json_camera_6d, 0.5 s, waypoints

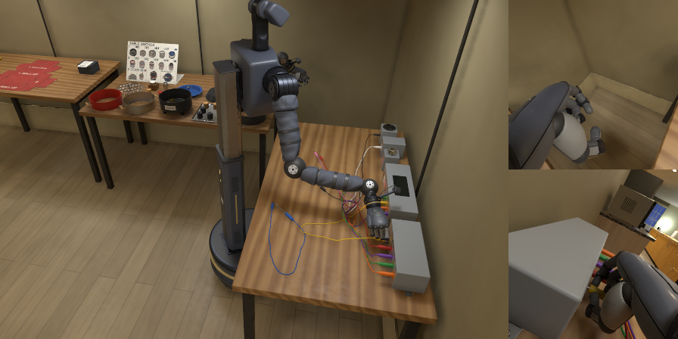R 510 281 1531, 23 95 22, -13 25 -96, 1, tips 15 35 106, 18 57 109, 7 45 63, -10 43 56, -22 42 51. L 287 -487 2318, 24 90 37, -72 42 -55, 12, tips 17 -27 107, 17 -66 108, 6 -44 74, -10 -40 66, -21 -39 60. Base. Camera 2032, -1 -80 -60
{"right": {"position": [0.510, 0.281, 1.531], "rotation": [0.964, -0.197, -0.179, -0.126, 0.254, -0.959], "gripper": 0.001, "thumb": [0.015, 0.035, 0.106], "index": [0.018, 0.057, 0.109], "middle": [0.007, 0.045, 0.063], "ring": [-0.010, 0.043, 0.056], "little": [-0.022, 0.042, 0.051]}, "left": {"position": [0.287, -0.487, 2.318], "rotation": [0.650, 0.128, -0.749, -0.719, 0.420, -0.553], "gripper": 0.012, "thumb": [0.017, -0.027, 0.107], "index": [0.017, -0.066, 0.108], "middle": [0.006, -0.044, 0.074], "ring": [-0.010, -0.040, 0.066], "little": [-0.021, -0.039, 0.060]}, "base": [0.000, 0.000, 0.000]}

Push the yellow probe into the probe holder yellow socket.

{"right": {"position": [0.518, 0.279, 1.531], "rotation": [0.963, -0.205, -0.174, -0.119, 0.257, -0.959], "gripper": 0.000, "thumb": [0.020, 0.060, 0.089], "index": [0.024, 0.032, 0.089], "middle": [0.007, 0.045, 0.063], "ring": [-0.011, 0.043, 0.056], "little": [-0.021, 0.042, 0.051]}, "left": {"position": [0.288, -0.487, 2.319], "rotation": [0.651, 0.128, -0.749, -0.719, 0.419, -0.554], "gripper": 0.012, "thumb": [0.017, -0.027, 0.107], "index": [0.017, -0.066, 0.108], "middle": [0.007, -0.044, 0.074], "ring": [-0.010, -0.040, 0.066], "little": [-0.021, -0.039, 0.060]}, "base": [0.000, 0.000, 0.000]}
